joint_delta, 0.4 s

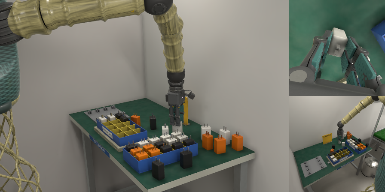R joints 104 48 32 91 -77 -44 -71, 731 -446 77, -1 1 -100, -97 -23 0, 29. Torso joints 845. Base. Camera -500 -1354 674, 71 64 -29, 66 -75 -5

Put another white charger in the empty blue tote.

R586509486585482458626488
